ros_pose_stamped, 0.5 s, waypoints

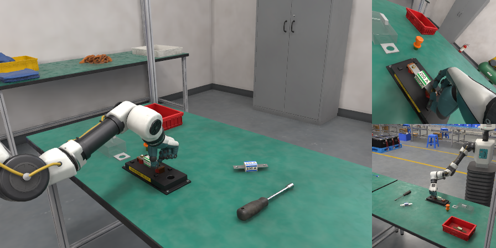R 577 -388 42, 2 10 -100, 99 15 3, 3, tips 18 34 106, 21 60 108, 6 43 66, -10 41 59, -22 41 53. Base. Camera -122 -950 513, 78 51 -35, 53 -84 -4
pose: {position: {x: 0.5769, y: -0.3877, z: 0.0423}, orientation: {x: -0.652, y: -0.756, z: -0.042, w: 0.026}}
gripper: {position: 0.0027}
thumb: {thumb_x: 0.0180, thumb_y: 0.0341, thumb_z: 0.1059}
index: {index_x: 0.0207, index_y: 0.0601, index_z: 0.1081}
middle: {middle_x: 0.0064, middle_y: 0.0434, middle_z: 0.0663}
ring: {ring_x: -0.0098, ring_y: 0.0410, ring_z: 0.0589}
little: {little_x: -0.0218, little_y: 0.0410, little_z: 0.0526}
base: {forward: 0.0000, left: 0.0000, turn_left: 0.000}

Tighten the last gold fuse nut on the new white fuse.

pose: {position: {x: 0.5806, y: -0.3871, z: 0.0431}, orientation: {x: -0.390, y: -0.919, z: -0.054, w: 0.010}}
gripper: {position: 0.0000}
thumb: {thumb_x: 0.0180, thumb_y: 0.0433, thumb_z: 0.1014}
index: {index_x: 0.0196, index_y: 0.0495, index_z: 0.1031}
middle: {middle_x: 0.0065, middle_y: 0.0436, middle_z: 0.0712}
ring: {ring_x: -0.0098, ring_y: 0.0400, ring_z: 0.0631}
little: {little_x: -0.0210, little_y: 0.0393, little_z: 0.0570}
base: {forward: 0.0000, left: -0.0001, turn_left: -0.001}
